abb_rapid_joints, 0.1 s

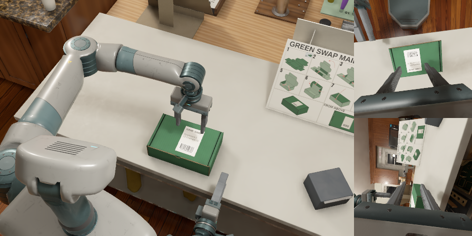R joints 51 36 -122 128 127 99 -163, 498 -125 108, 98 17 -10, -10 -2 -99, 51. L joints 86 23 -93 98 85 -86 84, 599 63 177, 0 0 -100, -16 99 0, 80. Torso joints 780. Base. Camera -70 -306 1299, 49 31 -82, 52 -85 -1
T_ROB_R: MoveAbsJ [50.9,36.1,-122.2,127.7,126.8,99.1,-163.5], vmax, fine, tool0;
T_ROB_R: g_MoveTo 50.5;
T_ROB_L: MoveAbsJ [85.8,23.3,-92.8,98.0,85.2,-86.0,84.4], vmax, fine, tool0;
T_ROB_L: g_MoveTo 80.1;
Set_torso [780.0];
Set_base [0.0,0.0,0.0];

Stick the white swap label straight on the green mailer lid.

Stop;
